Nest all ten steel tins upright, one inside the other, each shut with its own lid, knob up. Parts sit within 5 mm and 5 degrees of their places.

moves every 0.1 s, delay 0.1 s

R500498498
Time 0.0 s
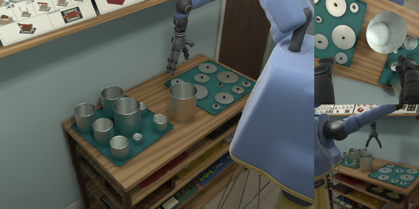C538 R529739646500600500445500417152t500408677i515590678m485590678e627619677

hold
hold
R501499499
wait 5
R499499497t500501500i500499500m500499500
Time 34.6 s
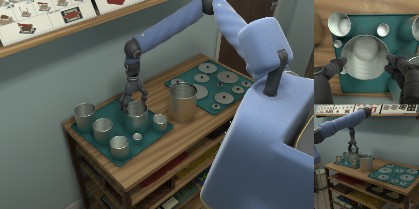C538 R468770588500600500425500434100t500438677i515560678m485560678e562638618

R500476498
R502466499e507483497
R506457502500500499500e512477497
R511450505e519474498
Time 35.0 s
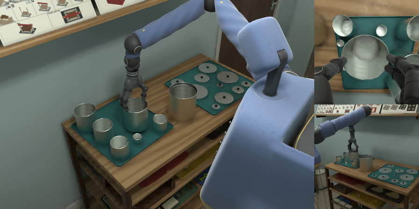C538 R468761588499600500425500434100t500438677i515560678m485560678e565633617

R517449509e526475500
R523450512e532476501
R529454515e536480503
R534460518e540484505
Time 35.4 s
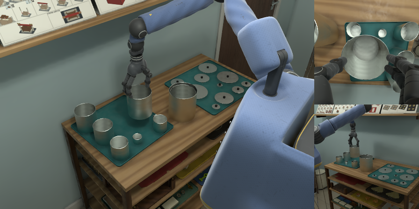C538 R475741592500600500425500434100t500438677i515560678m485560678e576621617

R538465521e543488506
R540470522e545492506
R543474523e546495506
R544477524e548498506
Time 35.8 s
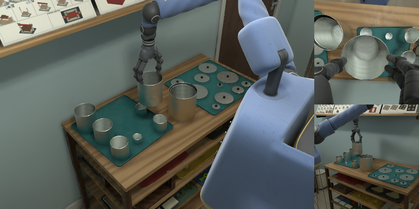C538 R490726601499600500425499434100t500438677i515560678m485560678e595615619

R545479524e548500505
R546482525e548503504
R546485525e546505503
R544489524501500499500e544508503
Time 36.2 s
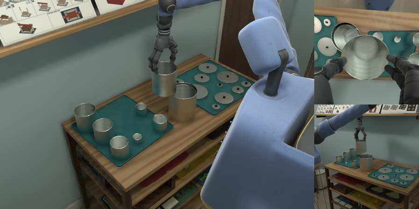C538 R510718611499600500425499434100t500438677i515560678m485560678e617615621

R538496521e537504500
R530506516e528499497
R519512509e516501499
R509514503e506507503
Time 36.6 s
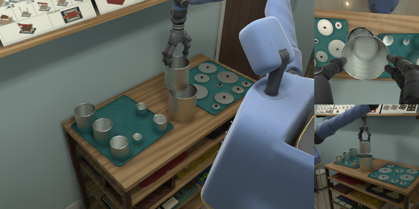C538 R526717621499600500425499434100t500438677i515560678m485560678e633616620

R502511500e501507504
R500505498
hold
hold
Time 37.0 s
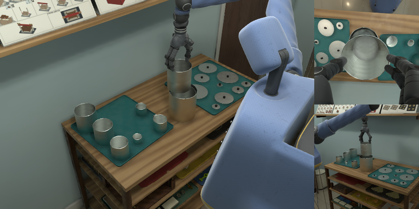C538 R528723622500600500425500434100t500438677i515560678m485560678e634617621

hold
R507499497
R514502495
R516507494
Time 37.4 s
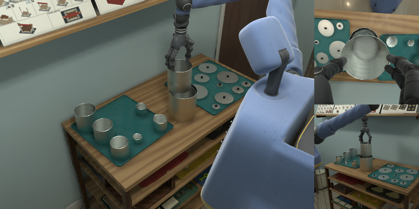C538 R529723622500600500425500434100t500438677i515560678m485560678e636618621

R514512494
R508516495
R502519497e501510504
R499522498e497509504
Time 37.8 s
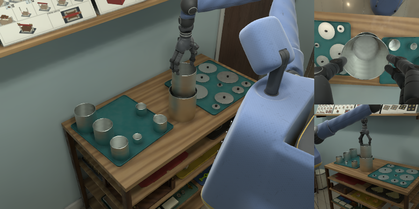C538 R535728620500600500425500434100t500438677i515560678m485560678e640622622

R500525498e498513506
R501529498e498516507
R501533499e497519508
R500535499e496519508
